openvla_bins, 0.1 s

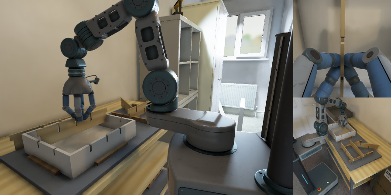R -263 76 658, 0 98 20, 25 20 -95, 6, tips 0 -12 156, 13 0 156, 0 13 156, -12 0 156. Base. Camera 1189, -1 -97 -23

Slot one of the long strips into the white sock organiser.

128 133 129 128 128 127 0 128 128 128 128 128 128 128 128 128 128 128 128 128 128 128
